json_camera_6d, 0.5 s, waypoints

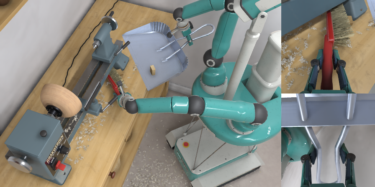R 280 -318 1889, 32 43 84, -37 -77 53, 53. L -121 5 1714, -36 -24 90, 90 -34 27, 21. Camera 1440, -1 -57 -82
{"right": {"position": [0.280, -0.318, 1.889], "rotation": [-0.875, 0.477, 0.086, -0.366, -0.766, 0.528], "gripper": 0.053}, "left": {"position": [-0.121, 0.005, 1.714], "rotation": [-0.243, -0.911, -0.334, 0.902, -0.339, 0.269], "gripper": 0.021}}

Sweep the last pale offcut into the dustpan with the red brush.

{"right": {"position": [0.281, -0.318, 1.889], "rotation": [-0.874, 0.479, 0.086, -0.367, -0.764, 0.530], "gripper": 0.044}, "left": {"position": [-0.107, 0.017, 1.710], "rotation": [-0.220, -0.914, -0.341, 0.931, -0.301, 0.205], "gripper": 0.000}}
